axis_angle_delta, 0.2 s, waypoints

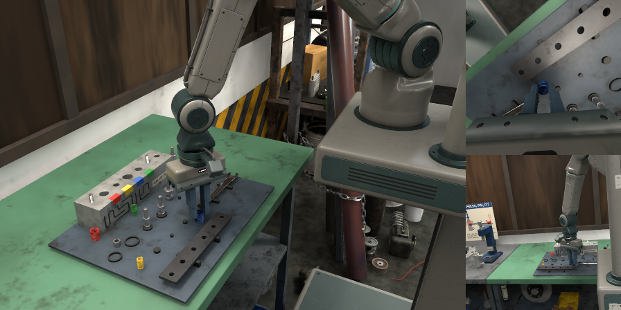R 368 365 42, -1 -1 -100, 50 87 -1, 18. Base. Camera -16 968 556, 40 -79 -47, -89 -45 0

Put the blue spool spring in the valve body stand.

position: 0.0 0.0 0.2; rotation: 0.96 -0.12 -0.24 0.1; gripper: 0.0
base: 0.0 0.0 0.0
